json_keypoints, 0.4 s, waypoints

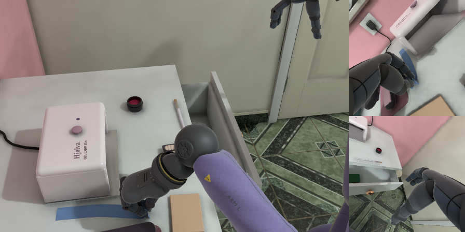R 414 12 995, 0 0 -100, 100 0 0, 83, tips 17 -11 104, 26 92 107, 7 92 107. L 478 508 805, 1 0 -100, -77 -64 -1, 0, tips 17 -27 104, 26 -38 105, 7 -38 105. Camera 155 838 1423, 45 -61 -65, -81 -59 0
{"right": {"points": [413.8, 12.6, 1114.5, 362.2, 12.4, 994.7, 464.8, 12.4, 994.4], "thumb": [16.7, -10.8, 104.2], "index": [26.3, 91.7, 106.6], "middle": [7.2, 91.7, 106.6]}, "left": {"points": [476.5, 508.3, 925.3, 470.1, 501.6, 805.2, 485.4, 514.4, 805.3], "thumb": [17.2, -27.2, 104.3], "index": [26.3, -38.2, 105.0], "middle": [7.2, -38.2, 105.0]}}

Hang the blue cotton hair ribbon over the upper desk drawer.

{"right": {"points": [413.0, 12.0, 1116.5, 361.6, 11.9, 996.6, 464.2, 11.9, 996.5]}, "left": {"points": [476.1, 507.8, 971.2, 469.8, 501.2, 851.1, 485.1, 514.1, 851.3], "thumb": [21.2, -59.4, 88.2], "index": [26.3, -17.9, 90.3], "middle": [7.2, -27.9, 98.3]}}
